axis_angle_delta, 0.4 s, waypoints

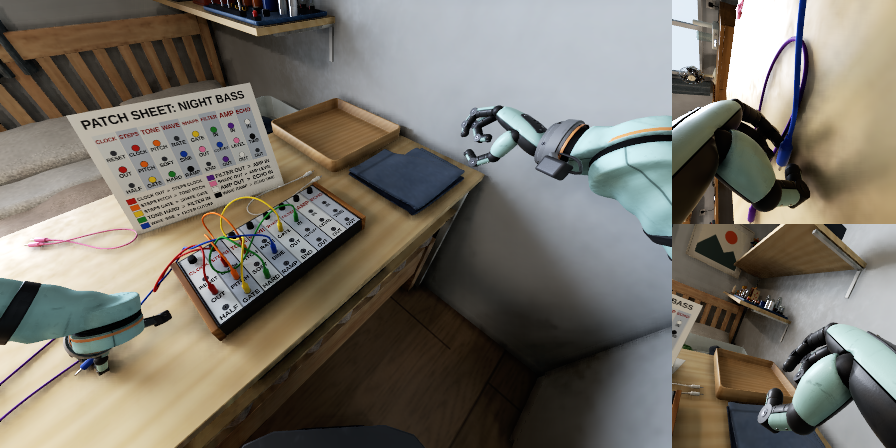R 545 -239 1097, 44 52 -73, 83 6 55, 13, tips 14 22 91, 14 57 91, 5 37 62. L 307 435 803, -43 26 -87, -51 -86 0, 12, tips 14 -22 91, 14 -57 91, 6 -37 62. Base. Head -3 38. Camera 171 -4 1320, 67 -4 -74, -5 -100 1

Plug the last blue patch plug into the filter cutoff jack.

right position: 0.0 0.0 -0.1; gripper: 1.4; thumb: 0.0 0.0 -0.1; index: 0.0 0.0 0.0; middle: 0.0 0.0 0.0
left position: 0.2 0.2 -0.2; rotation: -0.58 -0.79 0.21 0.1; gripper: 0.6; thumb: 0.0 -0.5 0.0; index: 0.0 0.5 0.0; middle: 0.0 0.1 0.0
base: 0.0 0.0 0.0
head: 0.1 0.0
